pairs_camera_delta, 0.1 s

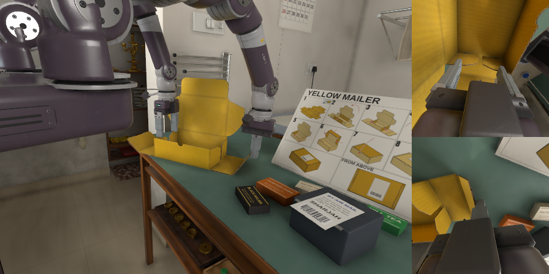R 162 57 754, -7 95 32, 89 20 -41, 0. L -150 -24 883, -3 95 30, -45 26 -85, 83. Base. Camera 328, 4 -95 -30

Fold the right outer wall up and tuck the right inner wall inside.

R: position x=-22 y=+0 z=+12 rotation rx=+2.7 ry=-1.4 rz=+4.8 grip=+15 | L: position x=-2 y=+14 z=+2 rotation rx=-0.2 ry=-0.1 rz=+0.0 grip=+1 | base forward=+0 left=+0 turn_left=+0.0
